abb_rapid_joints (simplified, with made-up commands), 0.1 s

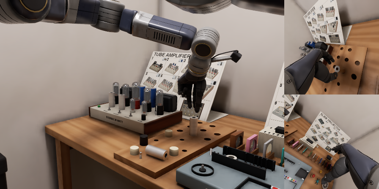R joints 65 79 -52 106 67 -98 27, 481 -314 331, 0 0 -100, 100 0 0, 96, tips 15 -12 123, 21 106 124, 4 106 125, -13 107 122, -28 104 102. L joints 11 86 -105 72 57 -90 115, 579 95 118, 0 1 -100, -66 -75 0, 36, tips 15 -21 124, 24 -72 126, 6 -72 126, -10 -40 66, -22 -40 59. Torso joints 619. Base. Camera -147 -355 342, 71 67 -22, 69 -73 0
T_ROB_R: MoveAbsJ [64.7,78.7,-51.6,105.7,67.0,-97.9,27.5], v10, fine, tool0;
T_ROB_R: g_MoveTo 96.0;
T_ROB_R: Set_thumb [15.0,-12.0,123.1];
T_ROB_R: Set_index [21.1,105.6,124.2];
T_ROB_R: Set_middle [4.0,106.3,125.3];
T_ROB_R: Set_ring [-12.5,106.7,121.6];
T_ROB_R: Set_little [-28.1,104.4,102.2];
T_ROB_L: MoveAbsJ [10.6,86.4,-104.7,72.1,56.7,-90.1,115.2], v10, fine, tool0;
T_ROB_L: g_MoveTo 35.7;
T_ROB_L: Set_thumb [14.6,-21.4,124.3];
T_ROB_L: Set_index [23.7,-71.8,125.7];
T_ROB_L: Set_middle [6.0,-72.4,125.7];
T_ROB_L: Set_ring [-10.0,-40.2,66.0];
T_ROB_L: Set_little [-21.6,-39.6,59.4];
Set_torso [619.0];
Set_base [0.0,0.0,0.0];

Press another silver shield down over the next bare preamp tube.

T_ROB_R: MoveAbsJ [64.7,78.6,-51.6,105.7,67.0,-97.8,27.4], v10, fine, tool0;
T_ROB_L: MoveAbsJ [10.2,84.5,-106.0,71.2,55.3,-88.4,116.2], v150, fine, tool0;
T_ROB_L: g_MoveTo 35.9;
T_ROB_L: Set_thumb [14.8,-22.0,124.3];
T_ROB_L: Set_index [23.6,-71.9,125.7];
T_ROB_L: Set_middle [6.0,-72.6,125.7];
T_ROB_L: Set_ring [-10.1,-40.1,66.1];
T_ROB_L: Set_little [-21.7,-39.7,58.9];
Set_base [-0.1,0.0,0.0];
